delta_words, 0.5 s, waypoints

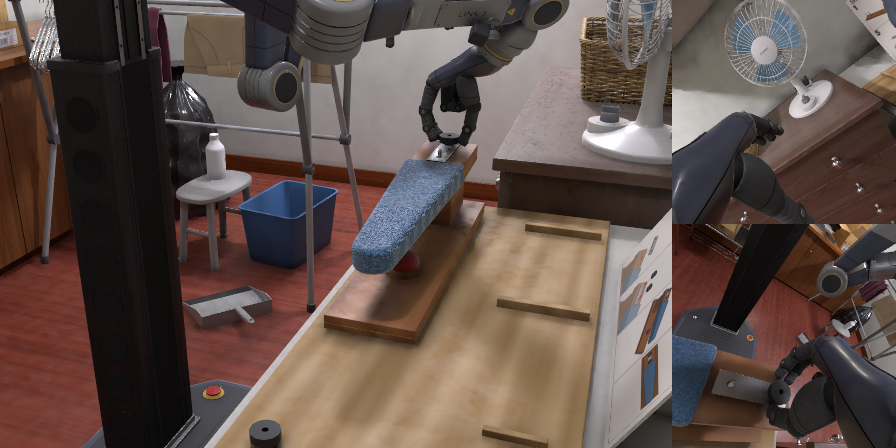R 169 330 1128, 0 100 0, -78 0 62, 32, tips 15 23 124, 23 70 126, 6 71 125, -10 40 66, -22 39 59. L 153 235 1476, 32 94 -12, -88 34 34, 96, tips 15 12 123, 21 -106 124, 4 -106 125, -13 -107 122, -28 -104 102. Base. Camera 477, 0 39 92, 100 1 0

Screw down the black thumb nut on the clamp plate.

R right 1 down 1 away 1 cw 1 close 11t500503500i500491500m500493500r500500500l500500500 L right 0 tipaway 0 B500500500
